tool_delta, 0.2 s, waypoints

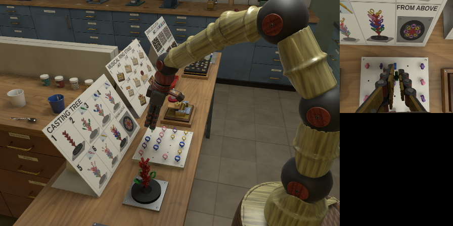R -76 634 893, -26 96 8, 19 -3 98, 9. Base. Camera 1594, 0 55 84, 100 0 0

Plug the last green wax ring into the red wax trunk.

R481444472494506484491 B500500500
